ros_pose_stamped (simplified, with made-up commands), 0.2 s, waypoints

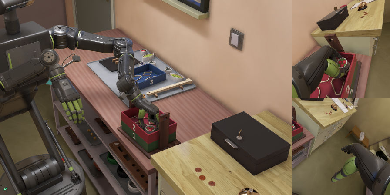R 559 -29 274, 0 0 -100, 100 0 0, 96, tips 15 -12 123, 21 106 124, 4 106 125, -13 107 122, -28 104 102. L 659 278 101, 27 -16 -95, -81 -56 -14, 23, tips 15 -21 124, 15 -73 125, 6 -45 62, -10 -42 56, -22 -42 51. Base. Camera 1657 -608 1108, -64 55 -54, 65 76 0
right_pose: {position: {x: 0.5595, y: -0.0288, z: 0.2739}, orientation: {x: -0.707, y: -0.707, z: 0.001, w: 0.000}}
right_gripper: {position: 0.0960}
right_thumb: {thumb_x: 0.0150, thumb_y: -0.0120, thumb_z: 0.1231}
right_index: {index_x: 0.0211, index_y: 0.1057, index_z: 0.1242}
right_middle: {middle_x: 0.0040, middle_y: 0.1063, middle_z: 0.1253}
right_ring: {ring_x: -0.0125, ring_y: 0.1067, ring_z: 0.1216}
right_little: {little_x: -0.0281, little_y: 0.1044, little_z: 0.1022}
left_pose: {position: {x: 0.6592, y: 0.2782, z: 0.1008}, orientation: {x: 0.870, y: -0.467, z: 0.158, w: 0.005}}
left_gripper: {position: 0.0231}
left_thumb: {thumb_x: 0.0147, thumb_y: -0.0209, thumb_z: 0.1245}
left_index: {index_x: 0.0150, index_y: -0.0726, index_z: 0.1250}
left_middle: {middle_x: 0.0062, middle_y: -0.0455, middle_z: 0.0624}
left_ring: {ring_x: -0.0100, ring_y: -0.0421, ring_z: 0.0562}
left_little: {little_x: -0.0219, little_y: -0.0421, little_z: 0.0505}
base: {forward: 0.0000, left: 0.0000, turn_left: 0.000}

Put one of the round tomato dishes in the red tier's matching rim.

right_pose: {position: {x: 0.5595, y: -0.0288, z: 0.2739}, orientation: {x: -0.707, y: -0.707, z: 0.002, w: 0.000}}
left_pose: {position: {x: 0.6592, y: 0.2787, z: 0.0937}, orientation: {x: 0.870, y: -0.467, z: 0.158, w: 0.005}}
left_gripper: {position: 0.0076}
left_thumb: {thumb_x: 0.0159, thumb_y: -0.0359, thumb_z: 0.1215}
left_index: {index_x: 0.0167, index_y: -0.0590, index_z: 0.1220}
left_middle: {middle_x: 0.0063, middle_y: -0.0455, middle_z: 0.0623}
left_ring: {ring_x: -0.0105, ring_y: -0.0415, ring_z: 0.0569}
left_little: {little_x: -0.0215, little_y: -0.0421, little_z: 0.0504}
base: {forward: 0.0001, left: 0.0000, turn_left: 0.000}
